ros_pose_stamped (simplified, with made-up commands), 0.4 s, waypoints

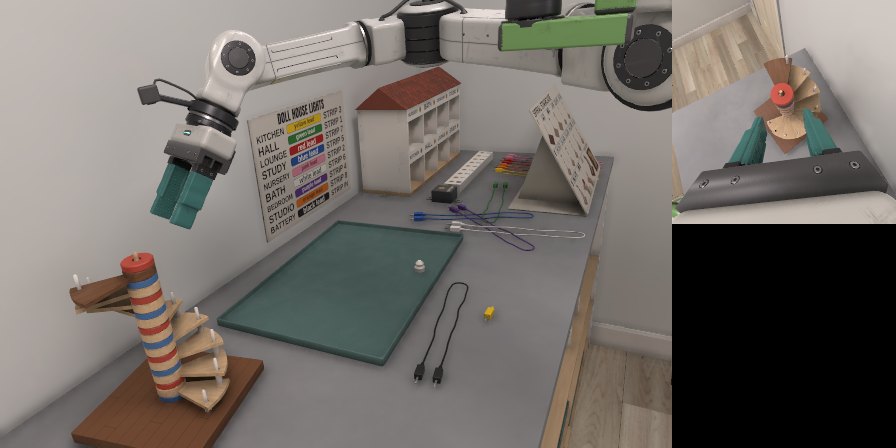R 883 260 290, 17 58 -80, 96 -28 1, 52. Base. Camera 351 672 509, 51 -77 -38, -85 -51 -10
pose: {position: {x: 0.8832, y: 0.2602, z: 0.2899}, orientation: {x: -0.758, y: -0.569, z: -0.256, w: 0.189}}
gripper: {position: 0.0518}
base: {forward: 0.0000, left: 0.0000, turn_left: 0.000}

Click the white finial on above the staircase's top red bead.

pose: {position: {x: 0.8376, y: 0.1318, z: 0.2655}, orientation: {x: -0.761, y: -0.565, z: -0.256, w: 0.189}}
base: {forward: 0.0002, left: -0.0002, turn_left: 0.000}
